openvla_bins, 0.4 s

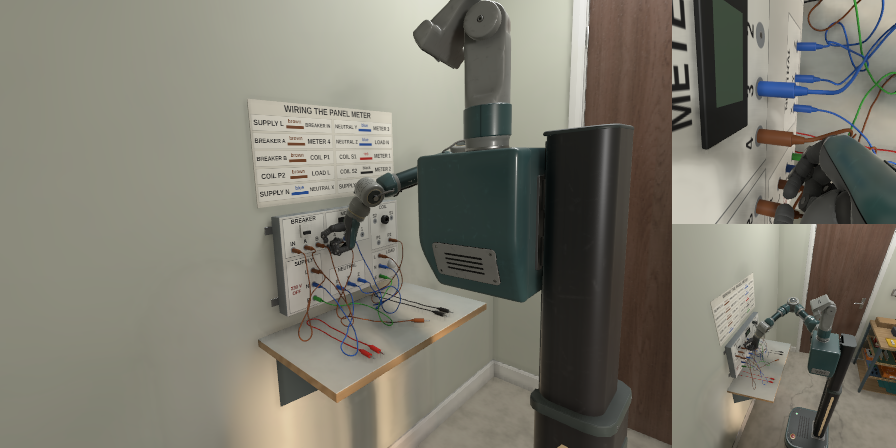R -41 67 1059, -92 39 9, 40 85 35, 0, tips 18 38 103, 19 59 104, 6 43 72, -10 40 65, -21 40 57. Base. Camera 474, -6 -99 -15

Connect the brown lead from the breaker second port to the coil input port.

158 129 109 129 174 99 31 127 115 133 126 138 133 128 128 130 128 128 129 128 128 130 128 128 128
